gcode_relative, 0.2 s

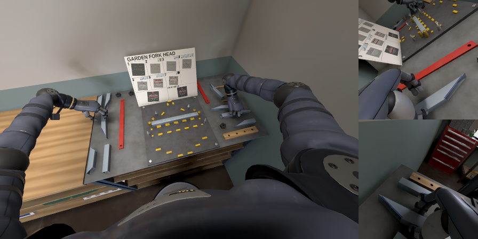R 475 -481 871, 0 -26 -97, -100 -1 0, 21, tips 15 27 124, 24 63 125, 6 64 125, -10 41 66, -22 39 59. L 610 325 911, 0 0 -100, -10 99 0, 31, tips 15 -24 124, 24 -69 125, 6 -69 125, -10 -40 66, -21 -40 59. Base. Head -14 56. Camera 119 -18 1476, 54 -14 -83, -25 -97 0

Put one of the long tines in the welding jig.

T1 G91 G1 X0.0 Y0.0 Z0.0 A0.0 B0.0 C0.0 S5.3
T1 M100 (thumb) 1.0 10.1 -3.4
T1 M100 (index) -1.0 -5.5 -1.1
T1 M100 (middle) 0.0 -4.3 -1.4
T1 M100 (ring) 0.0 0.0 -1.0
T1 M100 (little) 0.1 0.2 -1.4
T2 G91 G1 X0.0 Y0.0 Z0.0 A0.0 B0.0 C0.0 S30.9
